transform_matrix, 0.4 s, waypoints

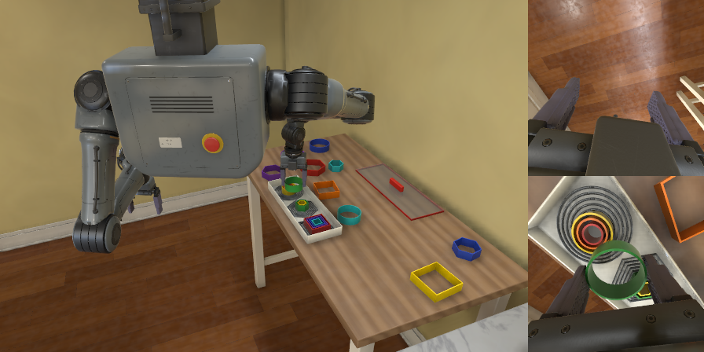R 489 -187 940, -1 0 -100, -5 -100 0, 71. L 231 317 971, 0 0 -100, 0 -100 0, 94. Base. Camera -834 -284 1753, 85 14 -51, 13 -99 -5
right matrix: 0.999 -0.050 -0.006 0.489 -0.050 -0.999 0.001 -0.187 -0.006 0.000 -1.000 0.940; gripper: 0.071
left matrix: 1.000 0.000 0.000 0.231 0.000 -1.000 0.001 0.317 0.000 -0.001 -1.000 0.971; gripper: 0.094
base: 0.000 0.000 0.000

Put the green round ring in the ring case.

right matrix: 0.999 -0.051 0.000 0.534 -0.051 -0.999 0.000 -0.165 0.000 0.000 -1.000 0.931; gripper: 0.068
left matrix: 1.000 0.000 0.000 0.231 0.000 -1.000 0.000 0.316 0.000 0.000 -1.000 0.971
